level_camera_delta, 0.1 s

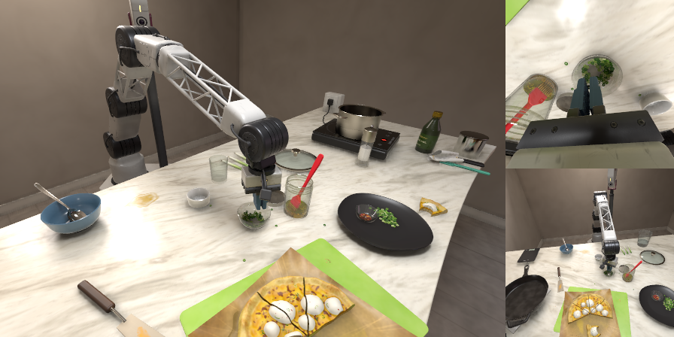R 33 422 565, 0 100 -1, -97 0 -25, 5. Camera 508, 1 49 87, 100 -3 0

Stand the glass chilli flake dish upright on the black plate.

R486531512501493500502
